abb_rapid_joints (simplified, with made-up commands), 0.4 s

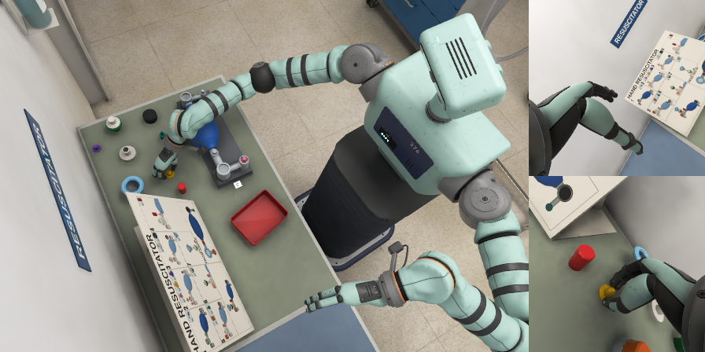R joints 45 46 -21 69 70 -69 21, 637 -357 18, 0 -1 -100, 99 17 0, 24, tips 13 21 104, 20 58 105, 6 58 105. L joints 73 81 -33 123 89 -80 61, 519 214 365, 42 -2 -91, -83 39 -39, 81, tips 13 10 103, 20 -89 104, 6 -89 105. Torso joints 238. Base. Camera 719 159 1156, -27 -28 -92, -84 54 8
T_ROB_R: MoveAbsJ [44.9,45.7,-20.7,68.8,69.9,-69.3,20.6], v10, fine, tool0;
T_ROB_R: g_MoveTo 24.0;
T_ROB_R: Set_thumb [12.7,21.2,104.2];
T_ROB_R: Set_index [19.7,57.8,105.1];
T_ROB_R: Set_middle [5.7,57.8,105.0];
T_ROB_L: MoveAbsJ [73.2,80.8,-32.5,122.7,89.1,-79.5,61.1], v10, fine, tool0;
T_ROB_L: g_MoveTo 80.6;
T_ROB_L: Set_thumb [12.7,10.4,103.3];
T_ROB_L: Set_index [19.8,-88.9,104.3];
T_ROB_L: Set_middle [5.5,-89.4,105.3];
Set_torso [238.3];
Set_base [0.0,0.0,0.0];

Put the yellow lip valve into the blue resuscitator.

T_ROB_R: MoveAbsJ [44.7,45.7,-20.8,69.5,69.2,-69.5,22.1], v10, fine, tool0;
T_ROB_R: g_MoveTo 10.3;
T_ROB_R: Set_thumb [12.8,27.5,104.2];
T_ROB_R: Set_index [19.8,50.8,105.1];
T_ROB_R: Set_middle [5.7,49.0,105.0];
T_ROB_L: Set_thumb [12.7,10.2,103.3];
T_ROB_L: Set_index [19.8,-89.0,104.3];
